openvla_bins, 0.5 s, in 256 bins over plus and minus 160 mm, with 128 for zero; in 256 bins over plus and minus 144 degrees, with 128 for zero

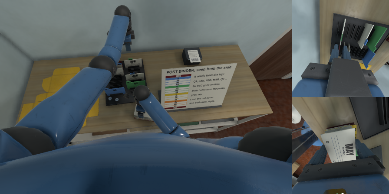R -20 74 811, 0 41 91, 17 -90 40, 89. L -112 -315 842, -1 36 93, 14 92 -36, 16. Base. Head 0 66. Camera 855, 0 -41 -91

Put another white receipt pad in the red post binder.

128 136 146 128 128 128 215 128 128 128 128 128 128 43 128 128 128 128 128
